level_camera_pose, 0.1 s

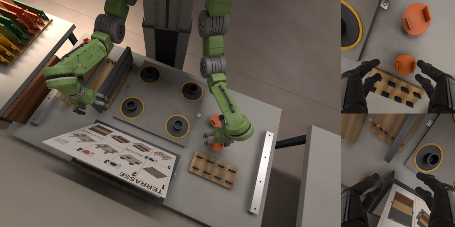R -309 699 270, 1 100 0, 98 -1 21, 80, tips 19 -48 147, 18 48 147, -18 48 147, -18 -48 147. L 275 791 143, -1 100 1, 100 1 7, 81, tips 18 48 147, 18 -48 146, -18 -48 147, -18 48 147. Base. Camera 1691, 5 94 33, 100 -6 0
R423675317501600500598499521080t500500500i500500500m500500500r500500500 L569698286499600501600501507081t500500500i500500500m500500500r500500500 B500500500

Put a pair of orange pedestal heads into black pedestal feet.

R410675317500600500595500531081i500501500m500501500 L574698283500600500600500507081
